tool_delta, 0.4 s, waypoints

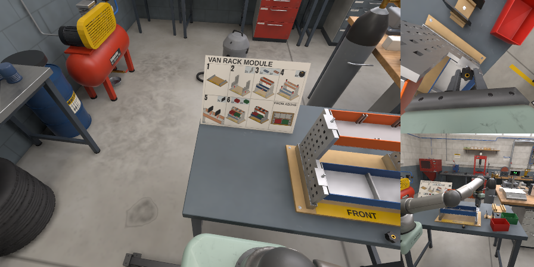R 718 517 228, 0 100 0, 54 0 -84, 29. Base. Camera 682, 0 78 63, 100 0 0

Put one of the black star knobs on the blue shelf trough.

R500500522500500501471 B500500500
